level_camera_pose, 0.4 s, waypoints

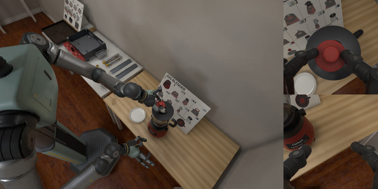R 29 881 192, 73 65 21, 28 0 -96, 61, tips 0 -40 145, 23 103 129, 0 39 147, -23 102 129. L 106 722 398, 66 74 11, 15 1 -99, 33, tips 0 24 145, 23 -87 141, 0 -26 147, -23 -78 145. Base. Camera 1131, 0 84 54, 100 0 0
R507720298573565521528500404061t500500500i500500500m500500500r500500500 L527681349566574511515501401033t500500500i500500500m500500500r500500500 B500500500

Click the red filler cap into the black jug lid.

L531684348566574511515501401018t500475489i500498499m500541479
